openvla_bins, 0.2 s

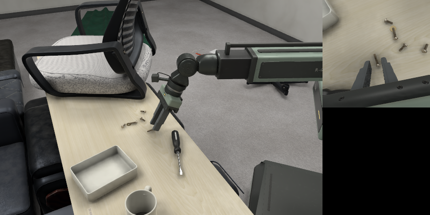R -22 64 1068, -42 81 41, -28 -55 79, 26. Camera 693, 0 -82 -57

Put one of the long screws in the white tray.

127 131 131 131 128 117 60
